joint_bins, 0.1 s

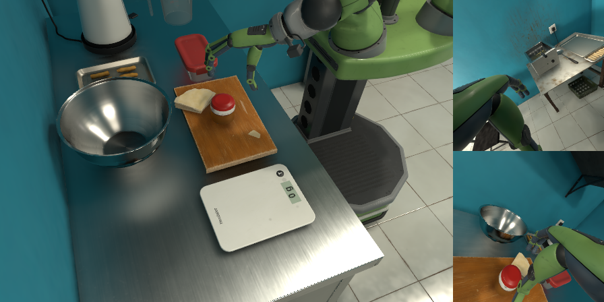R joints -37 53 -112 132 -13 20 78, 224 -659 164, -15 -24 -96, -52 -80 28, 92, tips 15 -13 143, 23 94 143, 6 95 144. L joints -51 25 -13 98 -45 47 61, 577 -46 284, 0 0 -100, -100 0 0, 118, tips 15 27 141, 23 -110 144, 6 -110 144. Torso joints 495. Camera 864 -924 722, -60 23 -77, 35 93 1

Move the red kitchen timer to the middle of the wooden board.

124 129 125 128 128 131 127 198 128 128 128 128 128 128 128 128 128 128 128 128 128 128 128 128 255 128 128 128 128 128 128 128 128 128 128
